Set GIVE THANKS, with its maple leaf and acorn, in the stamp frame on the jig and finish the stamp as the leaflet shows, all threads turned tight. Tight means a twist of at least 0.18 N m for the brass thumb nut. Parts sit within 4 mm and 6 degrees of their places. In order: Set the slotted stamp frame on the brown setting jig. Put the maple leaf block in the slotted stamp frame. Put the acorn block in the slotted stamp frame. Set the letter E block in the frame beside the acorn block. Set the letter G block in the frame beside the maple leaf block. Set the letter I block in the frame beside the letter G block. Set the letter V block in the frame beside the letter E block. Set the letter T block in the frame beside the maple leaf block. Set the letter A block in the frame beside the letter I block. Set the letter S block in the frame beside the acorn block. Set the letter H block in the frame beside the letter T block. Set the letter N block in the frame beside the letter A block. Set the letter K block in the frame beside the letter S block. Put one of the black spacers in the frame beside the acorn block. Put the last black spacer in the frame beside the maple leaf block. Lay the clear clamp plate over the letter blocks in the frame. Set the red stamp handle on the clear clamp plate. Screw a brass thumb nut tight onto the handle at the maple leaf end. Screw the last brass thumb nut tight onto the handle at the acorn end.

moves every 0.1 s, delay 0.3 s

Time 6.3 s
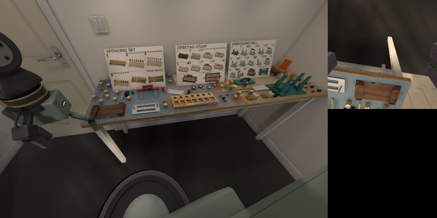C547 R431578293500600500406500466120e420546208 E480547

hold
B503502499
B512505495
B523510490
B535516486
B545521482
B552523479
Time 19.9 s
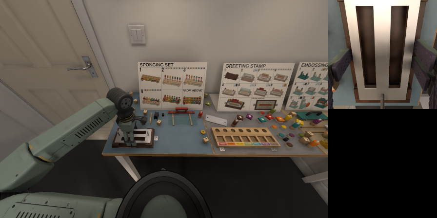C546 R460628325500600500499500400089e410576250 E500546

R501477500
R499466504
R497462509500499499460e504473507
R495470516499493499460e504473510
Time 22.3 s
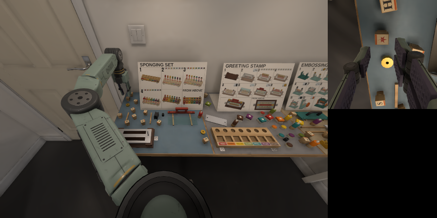C546 R434618401500600500600500494035e438564311 E500546

R500506502
R500512505
R500515505
R500514503
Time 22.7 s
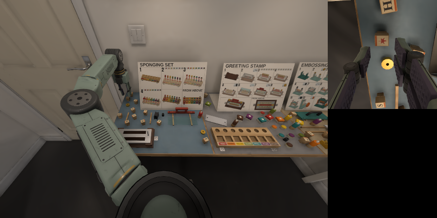C546 R434618401500600500600500494035e438564311 E500546

R500512501500499500500
R500512501
R500509501500500500500
R500504500
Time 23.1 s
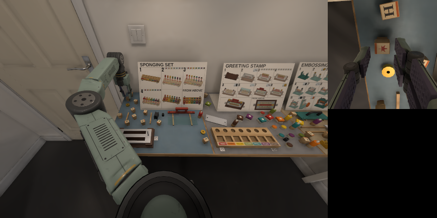C546 R434623402500600500600500494035e439567312 E500546

hold
hold
R500500500500500500484
hold
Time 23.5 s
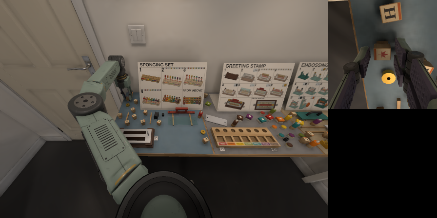C546 R434627403500600500600500495035e439569312 E500546

hold
hold
hold
hold
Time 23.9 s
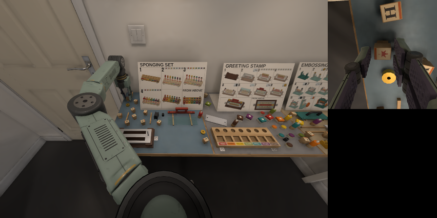C546 R434627403500600500600500495030e438569312 E500546

R501499500
R500488500
R500474500
R501462498
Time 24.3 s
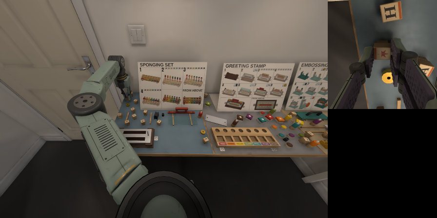C546 R434627403500600500600500495023e438569312 E500546

R501456495
R501462489500495500500
R503474482500488500500
R506486470499479500500
